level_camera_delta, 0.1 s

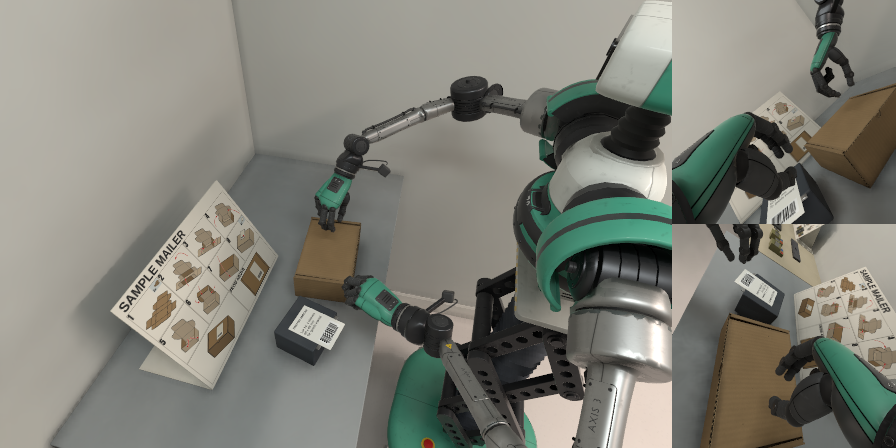R 11 724 759, -1 100 1, -59 1 -80, 28, tips 15 25 124, 23 68 125, 6 69 125, -10 40 66, -21 39 59. L 58 720 509, -49 77 41, 57 64 -51, 18, tips 15 -32 123, 23 -65 125, 6 -66 124, -10 -41 65, -22 -40 59. Base. Camera 878, 1 69 72, 100 -2 0

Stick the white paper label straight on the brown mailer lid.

R480499507499494500503t500498500i500502500m500501500r500500501l500500500 L509505469510489512511t499508502i501496500m500498500r500500501l500500500 B500500500
